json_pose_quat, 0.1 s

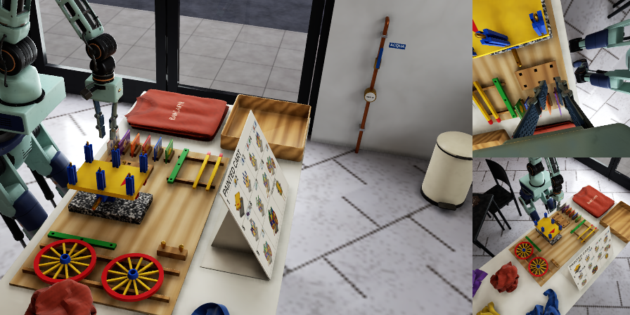R 350 -69 154, 0 -2 -100, -100 1 0, 22. Base. Camera 955 -1403 1070, -12 81 -57, 98 19 7
{"arm": {"position": [0.350, -0.069, 0.154], "rotation": [0.007, 0.704, -0.710, 0.005], "gripper": 0.022}, "base": [0.000, 0.000, 0.000]}

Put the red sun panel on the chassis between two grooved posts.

{"arm": {"position": [0.374, -0.022, 0.139], "rotation": [0.005, 0.705, -0.710, 0.003]}}
